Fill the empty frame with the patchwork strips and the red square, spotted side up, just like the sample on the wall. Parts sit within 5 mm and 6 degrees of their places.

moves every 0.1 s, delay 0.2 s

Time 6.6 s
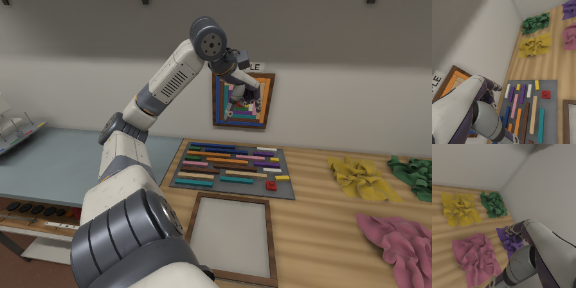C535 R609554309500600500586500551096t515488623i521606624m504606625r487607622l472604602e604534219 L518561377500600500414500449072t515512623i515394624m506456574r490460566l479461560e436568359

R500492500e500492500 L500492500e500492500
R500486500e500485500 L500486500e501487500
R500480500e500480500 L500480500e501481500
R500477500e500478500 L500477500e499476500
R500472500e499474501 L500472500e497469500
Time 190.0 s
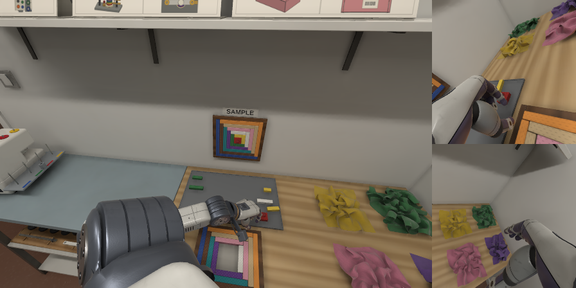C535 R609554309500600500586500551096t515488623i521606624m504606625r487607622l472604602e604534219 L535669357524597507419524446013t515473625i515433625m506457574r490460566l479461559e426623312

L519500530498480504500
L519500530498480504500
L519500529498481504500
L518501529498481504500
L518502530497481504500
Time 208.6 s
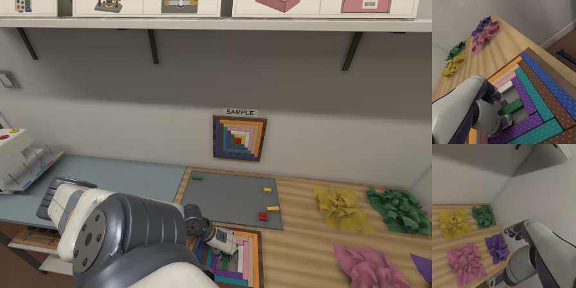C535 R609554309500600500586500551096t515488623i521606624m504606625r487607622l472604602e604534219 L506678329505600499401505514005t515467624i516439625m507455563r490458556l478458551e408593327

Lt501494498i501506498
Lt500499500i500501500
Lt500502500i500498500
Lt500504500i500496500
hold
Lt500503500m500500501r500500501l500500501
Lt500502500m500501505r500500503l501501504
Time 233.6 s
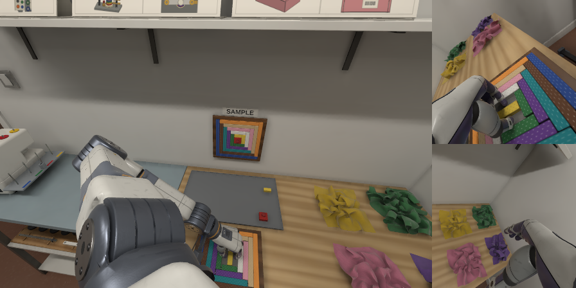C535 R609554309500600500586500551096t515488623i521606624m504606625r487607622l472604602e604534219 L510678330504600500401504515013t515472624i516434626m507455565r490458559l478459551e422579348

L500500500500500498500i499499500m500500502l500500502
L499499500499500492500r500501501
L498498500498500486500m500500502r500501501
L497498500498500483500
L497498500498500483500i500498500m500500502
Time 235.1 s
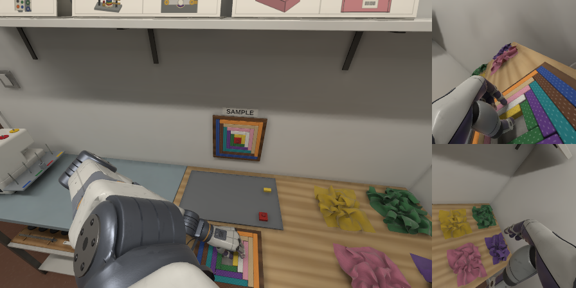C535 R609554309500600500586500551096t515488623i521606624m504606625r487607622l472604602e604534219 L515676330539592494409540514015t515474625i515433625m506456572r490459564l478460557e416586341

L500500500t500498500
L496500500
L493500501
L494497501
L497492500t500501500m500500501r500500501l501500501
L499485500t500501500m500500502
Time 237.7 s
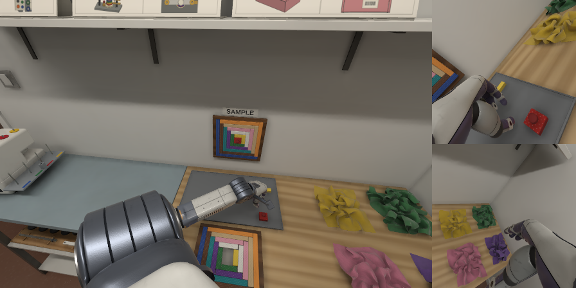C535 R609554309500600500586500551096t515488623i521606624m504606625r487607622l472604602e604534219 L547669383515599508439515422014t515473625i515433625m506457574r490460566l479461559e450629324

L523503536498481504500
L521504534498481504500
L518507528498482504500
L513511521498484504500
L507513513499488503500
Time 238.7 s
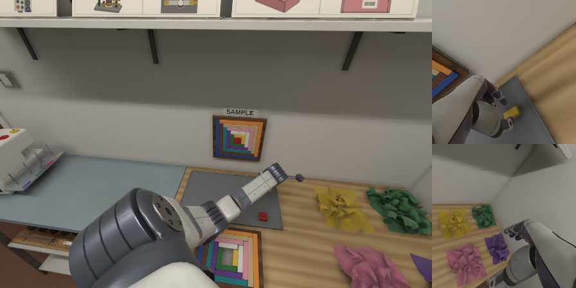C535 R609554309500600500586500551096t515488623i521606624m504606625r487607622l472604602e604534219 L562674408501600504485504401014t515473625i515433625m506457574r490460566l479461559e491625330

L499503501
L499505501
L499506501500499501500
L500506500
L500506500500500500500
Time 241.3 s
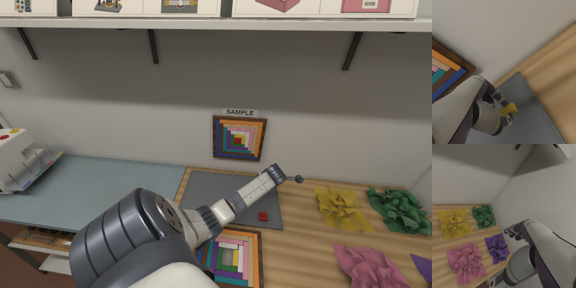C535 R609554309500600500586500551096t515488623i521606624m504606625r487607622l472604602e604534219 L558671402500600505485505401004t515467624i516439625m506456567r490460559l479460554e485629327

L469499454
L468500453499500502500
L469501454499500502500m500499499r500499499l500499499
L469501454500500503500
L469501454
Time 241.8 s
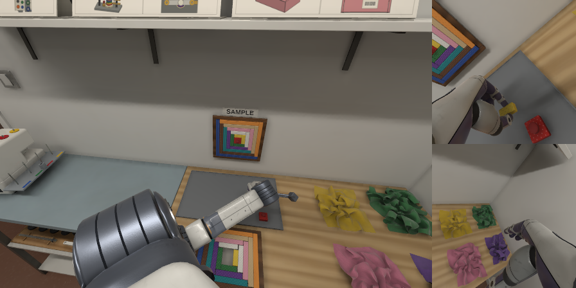C535 R609554309500600500586500551096t515488623i521606624m504606625r487607622l472604602e604534219 L542669380497600506485505401004t515467624i516439625m507456563r490459557l478459551e466636316

L469501453499500502500r499498500e465500472
L469501453499500502500e465498472
L469502454500500502500e466495471
L469503454500500502500e466493469
L470502455500500502500e467490470
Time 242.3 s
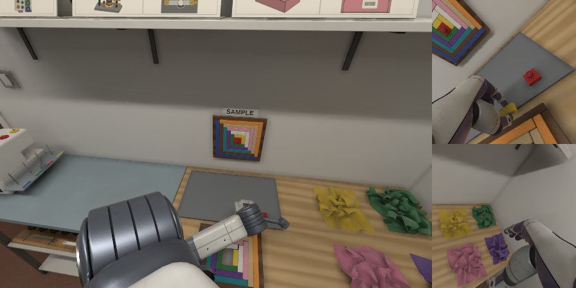C535 R609554309500600500586500551096t515488623i521606624m504606625r487607622l472604602e604534219 L526669356494600506485505401005t515467624i516439625m507455563r490457556l478458551e448637301

L473503459500500502500e471489472
L477505466500500502500e476489477
L483508475e483491483
L490509484499500501500e490494489
L495506493e496497495
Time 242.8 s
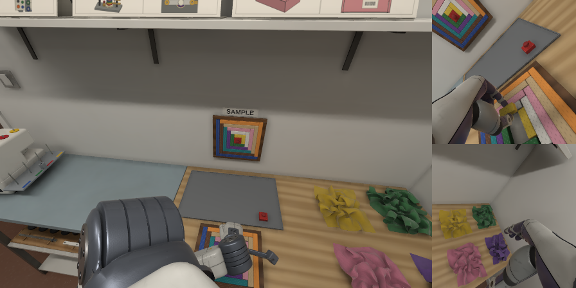C535 R609554309500600500586500551096t515488623i521606624m504606625r487607622l472604602e604534219 L511670335490599507485505401005t515466624i516439625m507455563r490457556l478458551e431632286

L498502498500500501500e500499498
L500500500e501500500
hold
L500501500
L500503500500499499500
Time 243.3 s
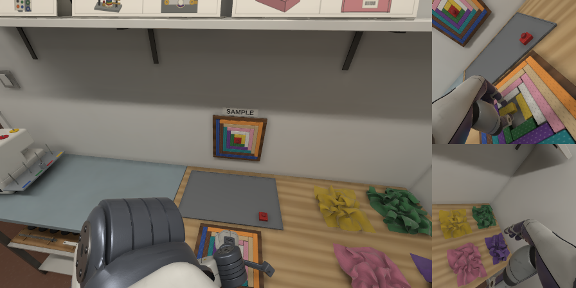C535 R609554309500600500586500551096t515488623i521606624m504606625r487607622l472604602e604534219 L508673330489599506485505401005t515467624i516439625m507455563r490457556l478458551e428630283

L501505501
L501506501500499499500
L501504500
L501503500
L501503500500500498500
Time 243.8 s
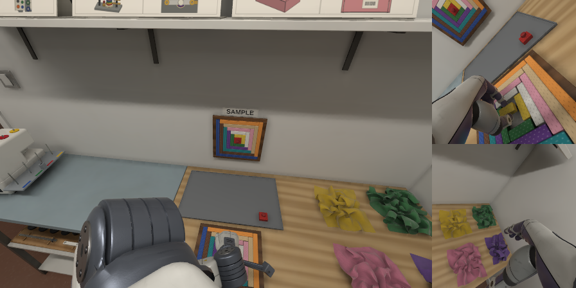C535 R609554309500600500586500551096t515488623i521606624m504606625r487607622l472604602e604534219 L508674331490599506486505401005t515466624i516439625m507455563r490457556l478458551e428630283

L499505500499500495500
L498506500499500494500
L498506500499500494500
L499506501499500494500
L499504500499500496500
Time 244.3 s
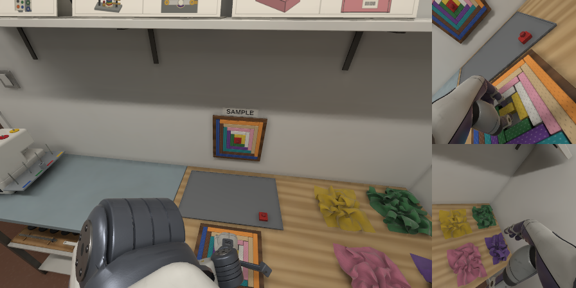C535 R609554309500600500586500551096t515488623i521606624m504606625r487607622l472604602e604534219 L508677330495600505486504401005t515466624i515439625m507455563r490457556l478458551e426629282

L499501500500500498500t503489497i502512496
hold
L500500500
Lt501490497i501510497
Lt500496499i500504499
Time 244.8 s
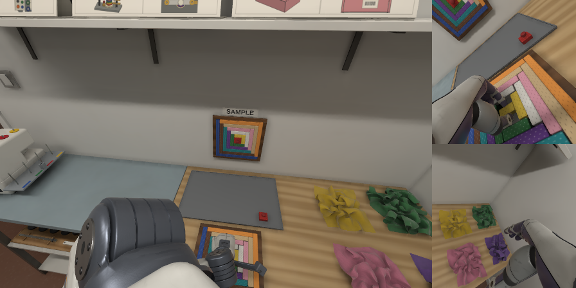C535 R609554309500600500586500551096t515488623i521606624m504606625r487607622l472604602e604534219 L508678331501600504487504401005t516467624i516439625m507455563r490457556l478458551e423627281

Lt500501500i500499500
Lt500503500i500497500
Lt500503500i500497500
hold
Lt500503500m500500502r500501502l500501501
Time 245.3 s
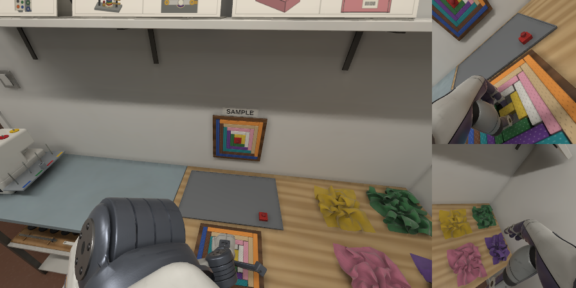C535 R609554309500600500586500551096t515488623i521606624m504606625r487607622l472604602e604534219 L508678330501600504487504401008t516469624i515437625m507455563r490456556l478458551e423627281

Li500499500m500501507r500502506l501502505
Lm500503505
L500499499505500499500t500503500m500502504r500502503
L500498498512500499500m500500502r500501501l500500502
L499498496516501499500
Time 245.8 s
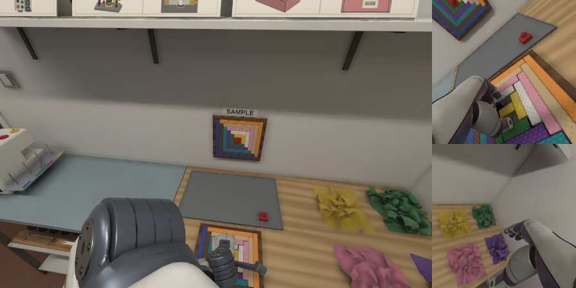C535 R609554309500600500586500551096t515488623i521606624m504606625r487607622l472604602e604534219 L508678331501600504487504401010t516471624i515434625m507457568r490458561l479460555e423627281

L499498496517501498500e495495488
L499499497517501498500t499502501
L500499498516501498500
L501500503511501498500t499503501
L502500510
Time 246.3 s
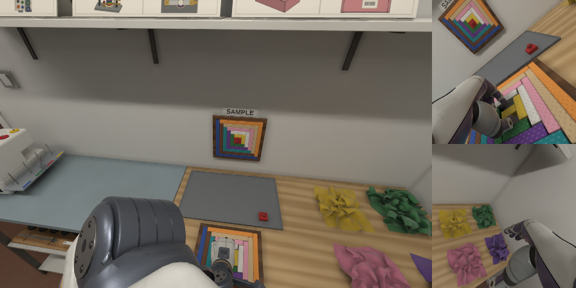C535 R609554309500600500586500551096t515488623i521606624m504606625r487607622l472604602e604534219 L508677331504595530486530406011t516471624i515434625m507457570r490459562l478460557e421625275

L502500514
L501500513t501500500m500500502r500500502l501501501
L501500508t500499500i499499500l500500501
Li500499500m500500502r500500502l500500502
Lm499500502
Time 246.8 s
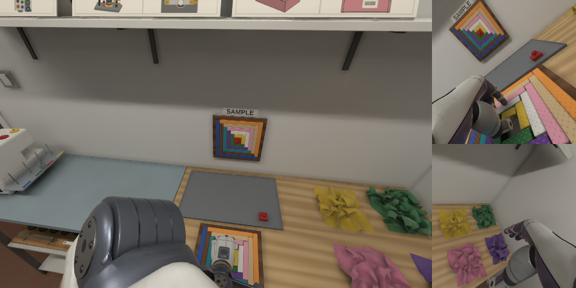C535 R609554309500600500586500551096t515488623i521606624m504606625r487607622l472604602e604534219 L509676335507592539486539409013t515474624i515434625m507457570r490460563l478460557e422626275

Lr500500501
Lm500499501
L499501498
L499501494t500498499
L499498493
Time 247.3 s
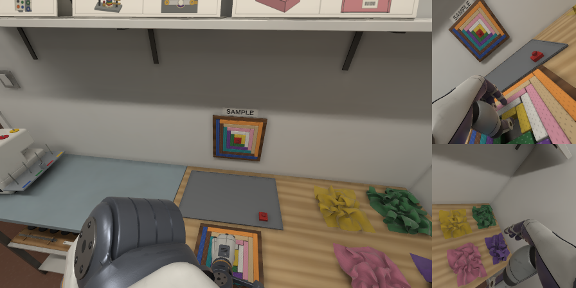C535 R609554309500600500586500551096t515488623i521606624m504606625r487607622l472604602e604534219 L509676336507592539486539409014t515474625i516433625m506457573r490460565l478460559e422626276

L499493495m500500501
L500488498t500501500r500500501l501501501
L501483500
L505485505499500501500
L510491510497500501500
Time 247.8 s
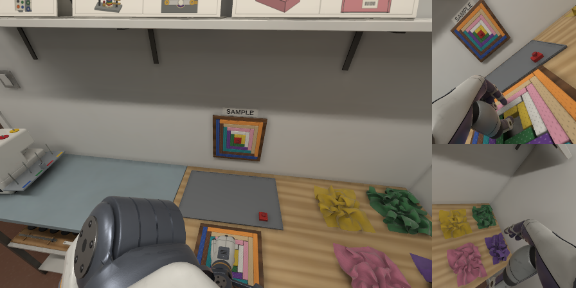C535 R609554309500600500586500551096t515488623i521606624m504606625r487607622l472604602e604534219 L509674334507592539486539409013t515472624i516433625m507456574r490460565l478461559e421625274

L518495518495500501500e518514518
L525497525493500501500e526518525
L531498531492500501500e535521529
L535499534492500501500e541521531
L536499536492500501500e545518533
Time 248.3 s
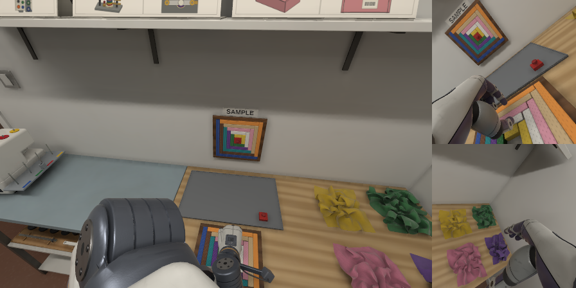C535 R609554309500600500586500551096t515488623i521606624m504606625r487607622l472604602e604534219 L516669340505594533486533407013t515473624i516433625m507456574r490460566l479461560e428630280

L537499536492499501500e547514533
L537500536492499501500
L537500536492500501500
L533501533492500501500
L529502529493500501500
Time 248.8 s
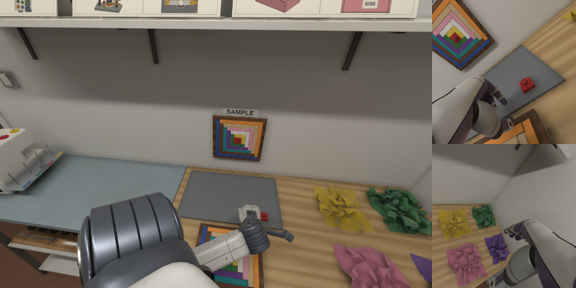C535 R609554309500600500586500551096t515488623i521606624m504606625r487607622l472604602e604534219 L534669358503598518486519403013t515473624i516433625m507456574r490460566l479461560e451639296

L523504522494500501500
L516505516495500501500
L508504509
L503502503499500500500
hold
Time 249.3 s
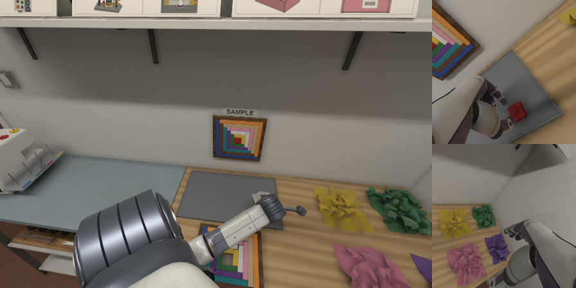C535 R609554309500600500586500551096t515488623i521606624m504606625r487607622l472604602e604534219 L548671371500600506486506401013t515473624i516433625m507456574r490460566l479461560e470639308

hold
Lt500502500i499499500
L500502500
L499504499500501499500
L499506499
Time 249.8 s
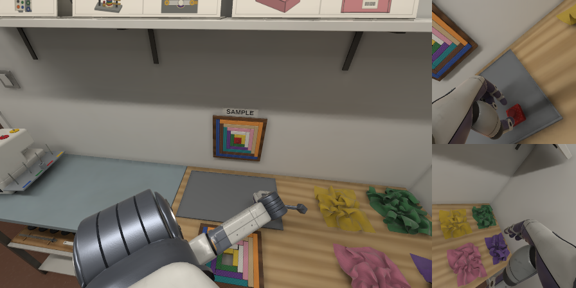C535 R609554309500600500586500551096t515488623i521606624m504606625r487607622l472604602e604534219 L549672371500600505486505401015t515474624i515432625m507456574r490460566l479461560e471639308

L499506500
L500506500
L500506500e498500502
L500506499
L500504500
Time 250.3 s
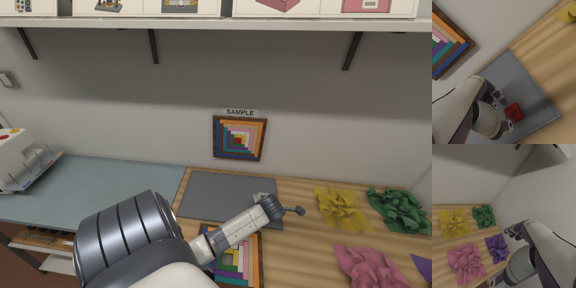C535 R609554309500600500586500551096t515488623i521606624m504606625r487607622l472604602e604534219 L549674371501600505485505401016t515475624i515432625m507456574r490460566l479461560e470639308

L500502500
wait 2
Lt500496500i500504500
hold
Li500504500
Lt500497500i500504500
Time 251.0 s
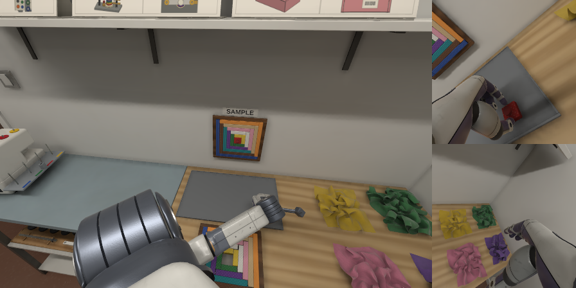C535 R609554309500600500586500551096t515488623i521606624m504606625r487607622l472604602e604534219 L549676371501600505485505401015t515474624i515433625m507456574r490460566l479461560e470639308

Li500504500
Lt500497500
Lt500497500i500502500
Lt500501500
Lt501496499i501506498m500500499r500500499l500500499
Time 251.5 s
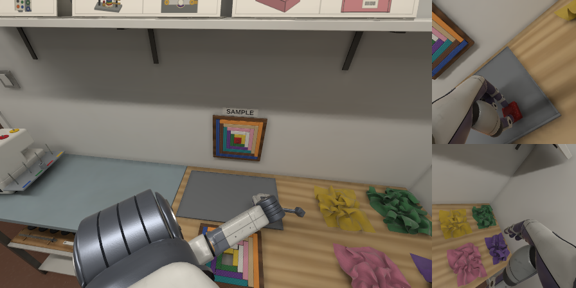C535 R609554309500600500586500551096t515488623i521606624m504606625r487607622l472604602e604534219 L549676371501600505485505401007t515469624i515439626m507456574r490460566l479461560e470639308

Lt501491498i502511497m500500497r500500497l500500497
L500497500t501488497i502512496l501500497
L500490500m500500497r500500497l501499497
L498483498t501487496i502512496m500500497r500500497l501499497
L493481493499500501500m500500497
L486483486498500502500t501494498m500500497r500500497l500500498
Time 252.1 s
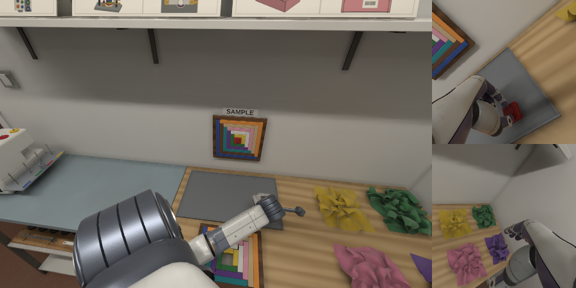C535 R609554309500600500586500551096t515488623i521606624m504606625r487607622l472604602e604534219 L549674371501600505485505401005t515469624i516441625m507456571r490460563l479461557e470638308

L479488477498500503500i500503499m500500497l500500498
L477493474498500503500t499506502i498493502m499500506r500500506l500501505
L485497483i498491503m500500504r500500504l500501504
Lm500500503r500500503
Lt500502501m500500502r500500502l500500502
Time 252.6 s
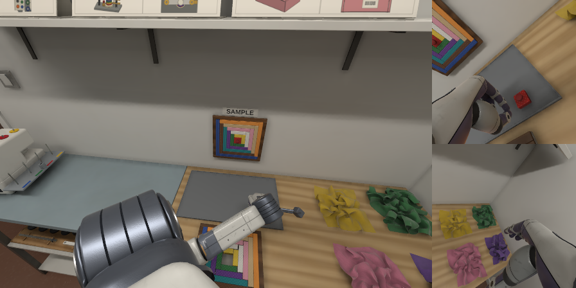C535 R609554309500600500586500551096t515488623i521606624m504606625r487607622l472604602e604534219 L541667363498600503485502401000t516461622i517448623m506456568r490460561l479461555e464639305

Li500499500
L505502505t500509501i499491500m500500502
L514505514501500499500t500508500
L522508521502501498500m500500501
L525509523502501497500i500498500
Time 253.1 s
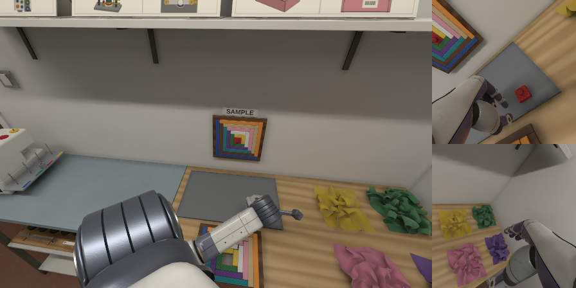C535 R609554309500600500586500551096t515488623i521606624m504606625r487607622l472604602e604534219 L540667362497600502485502401006t515468624i515438626m506456573r490460566l479461559e463639304

L519506518
L509503509
hold
hold
hold
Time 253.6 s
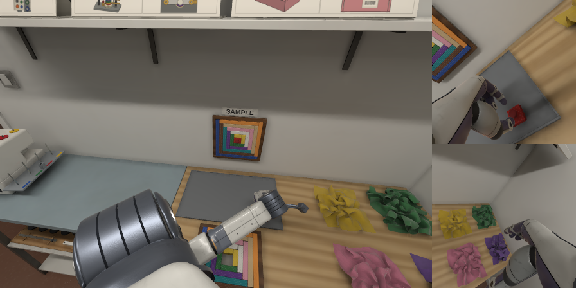C535 R609554309500600500586500551096t515488623i521606624m504606625r487607622l472604602e604534219 L549670371500600504484504401015t515474624i515432626m506456574r490460566l479461559e471638308

L500501500
L500504500
L500505499500500499500
L499506499
L499506499
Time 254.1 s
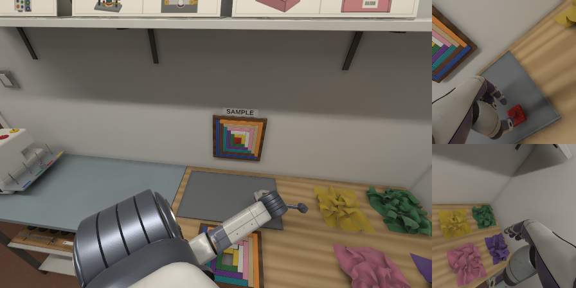C535 R609554309500600500586500551096t515488623i521606624m504606625r487607622l472604602e604534219 L549671371500600504484504401015t515474624i515432626m506456574r490460566l479461559e471638308

L499506500
L500506500
L500506500
L500506500
L500505500
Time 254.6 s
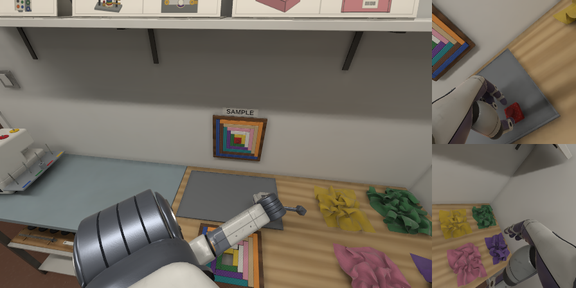C535 R609554309500600500586500551096t515488623i521606624m504606625r487607622l472604602e604534219 L549674371501600504484504401015t515474624i515432626m506456574r490460566l479461559e470639307

hold
L500501500
hold
hold
Lt500495500i500506500
hold
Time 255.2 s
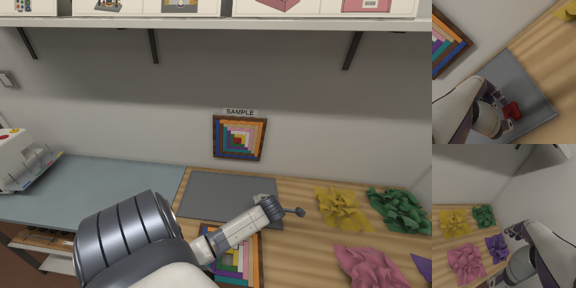C535 R609554309500600500586500551096t515488623i521606624m504606625r487607622l472604602e604534219 L549676371501600504484504401015t515474624i515432626m506456574r490460566l479461559e470639307

Li500506500
Lt500496500i500504500
hold
Lt501499500i501505499
Lt501494498i502509497m500500498r500500498l500499498
Lt501491497i502511496m500500497r500500497l501500497
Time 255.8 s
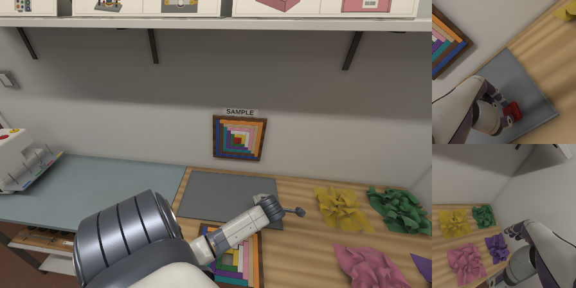C535 R609554309500600500586500551096t515488623i521606624m504606625r487607622l472604602e604534219 L549676371501600504484504401006t515469624i515439626m506456574r490460566l479461559e470639307

L500498500t500492497i501508497m500500497r500500497l501499497
L500490500t501488497i501510497m500500497r500500497l501499497
L498483498t501487496i502512496m500500497r500500497
L493481493500500501500m500500497r500500497l500500498
L487483485499500502500m500500497r500500497l500500498e488500498
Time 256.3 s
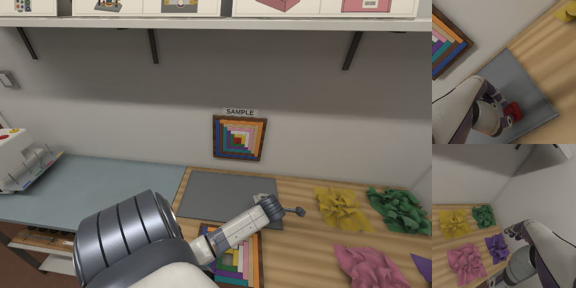C535 R609554309500600500586500551096t515488623i521606624m504606625r487607622l472604602e604534219 L549674371501600504484504401005t515469624i516441625m507456571r490460562l479460556e470639307

L479487477498500503500t501488497m500500497l500500498
L472492471498500503500m500500497r500499498l500499498
L467496466498500503500
L464498463497500503500t501490497i501511496m500500497r500499498l500499499
L463500461497500503500i501510497r500499499l500499499e464497476
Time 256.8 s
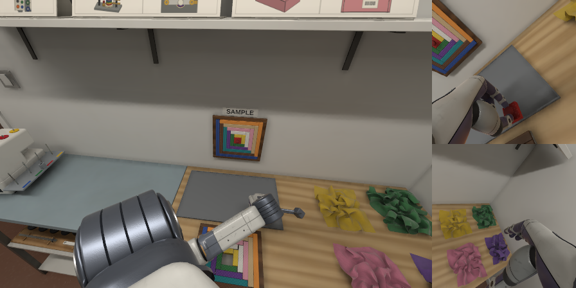C535 R609554309500600500586500551096t515488623i521606624m504606625r487607622l472604602e604534219 L541666362498600503484502401005t515468624i516441625m507456566r490460558l479460552e463639304

L463501462498500503500t501491497i501509497m500499498e463494476
L463501462498500503500t501491498r499499499e463492474
L464502462497499503500r499499499e465490473
L467503465497499504500r499498499
L473505471
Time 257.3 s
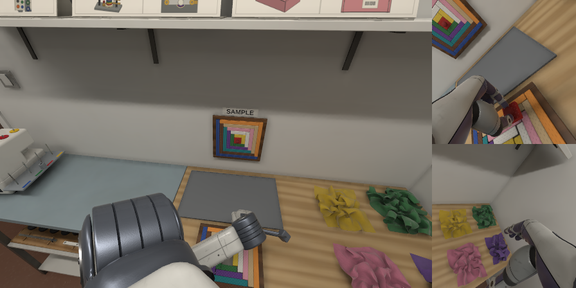C535 R609554309500600500586500551096t515488623i521606624m504606625r487607622l472604602e604534219 L522666342493600499484498401005t515468624i516441625m507455563r490458556l478458551e444637291

L480507480498500503500t501492498i501508498r500499500
L488507488
L495504495t501493498i501507498
L499502499t501494498i501506498m500500501
Lt501495499i501505499m500501502r500501501l501501501
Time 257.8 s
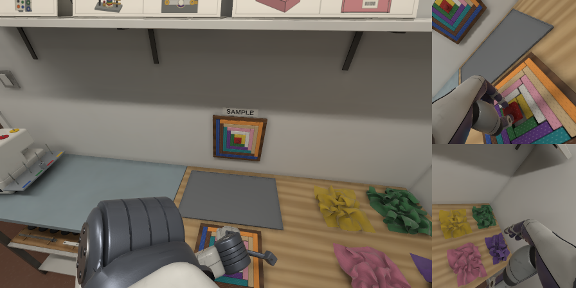C535 R609554309500600500586500551096t515488623i521606624m504606625r487607622l472604602e604534219 L509668329489599496485494401006t515469624i516441626m507455563r490457556l478458551e432632281

Lm500501503r500501502l501501502
L500500500499500500500t501493498i501506498
L499501501498499500500t501495499i501505498
L499502502498498500500t500497499i500504499m500500501r500501501l500500501
L500504501t500495499i500505499m500500502r500501502
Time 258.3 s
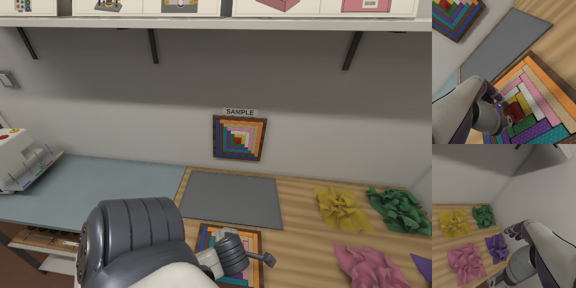C535 R609554309500600500586500551096t515488623i521606624m504606625r487607622l472604602e604534219 L508669329489599495485493401006t515469624i516441626m507456565r490458558l479459553e431632281

L500505501t501493498i501507498m500500501r500500501
L501504501t501494498m500500499r500499499
L501503501t501494499
L500503500502500497500m499500500r500501500
L498504498503500495500t501491498i501507498r500501500
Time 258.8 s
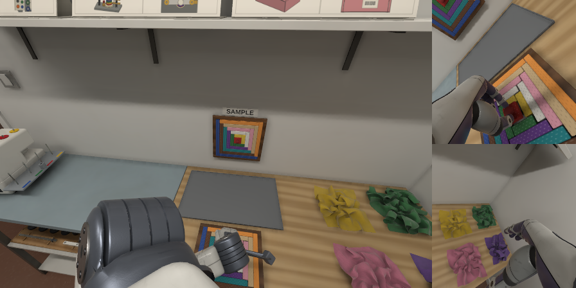C535 R609554309500600500586500551096t515488623i521606624m504606625r487607622l472604602e604534219 L508671330489599493486492401005t516469624i516441626m507456567r490458559l478459554e432632281

L498505497504500494500t500492498m500500499
L498506498505500494500t500494498i500505498m500500499r500499500
L497506498505500494500t500495499i500505499m500500501
L498505499504500495500t500496499i500504499r500500501l501501501
L499503499502500497500t501494499i501506499m500500502
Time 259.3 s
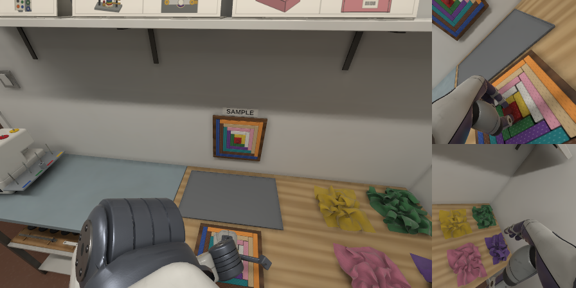C535 R609554309500600500586500551096t515488623i521606624m504606625r487607622l472604602e604534219 L508673329496600498486498401005t515469624i516441626m506456566r490458559l478459554e427630277

L499502500501500498500t501495499i501505499
Lt501496499i501504499r500500501
L500500500t500497499m500500501r500500502l500500501
Lt500498499i500502499
Lt500499500i500501500r500500499
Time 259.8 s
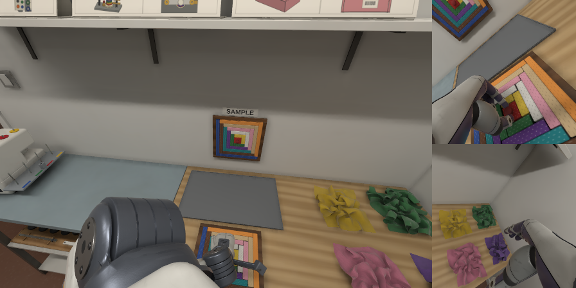C535 R609554309500600500586500551096t515488623i521606624m504606625r487607622l472604602e604534219 L507675329502600502486502401006t516469625i516441626m506456568r490458560l479460555e424627275

Lt500501500i500499500m500500499l500500499
Lt500503500i500497500
Lt500505500i499495500
Lt500513500i499485500m500500502r500500502l500500502
Lt500509500m500501504r500500503l501501503
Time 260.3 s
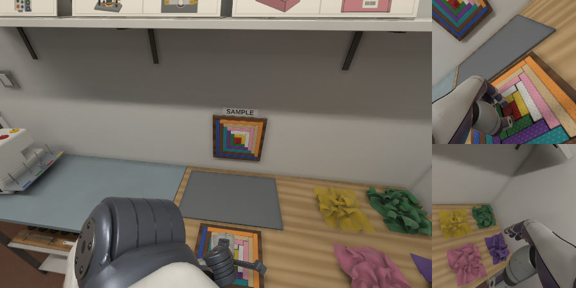C535 R609554309500600500586500551096t515488623i521606624m504606625r487607622l472604602e604534219 L507674329502600502486502401009t515471625i516439626m506456568r490459560l478460555e424627275

Lt500505500i500492499r500499503
Lm500501503r500500502l501501502
Lm500500503r500500502l500500502
hold
L500499500r500501501e499499504
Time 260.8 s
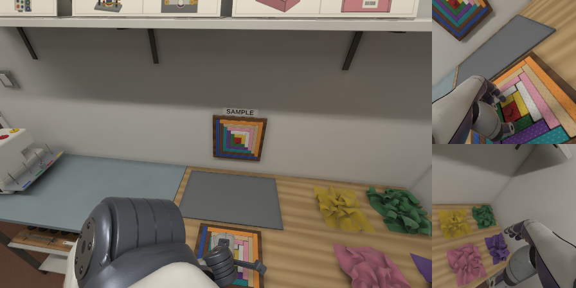C535 R609554309500600500586500551096t515488623i521606624m504606625r487607622l472604602e604534219 L508674329502600502486502401025t515481625i515425625m506457573r490459564l479461558e424627275

L500496500r500501501
L500489500
L499482501i500501500r500501501
L498482506
L497485513
L495483522
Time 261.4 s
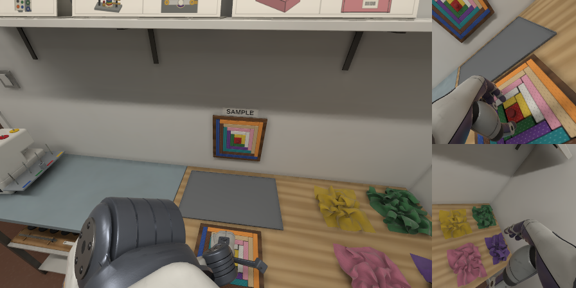C535 R609554309500600500586500551096t515488623i521606624m504606625r487607622l472604602e604534219 L507670329502600502486502401025t515481625i515425625m506457574r490460565l479461559e424627276

L492479529
L490474536e497498531
L489471539e498497535
L490472538e499497533
L492475532e501497527
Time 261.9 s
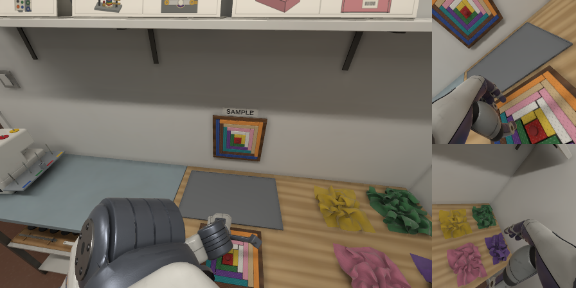C535 R609554309500600500586500551096t515488623i521606624m504606625r487607622l472604602e604534219 L504660341502600502486502401025t515481625i515426625m506457574r490460566l479461559e423627285

L494481524
L495488516
L498494508
L499498503
L500500500
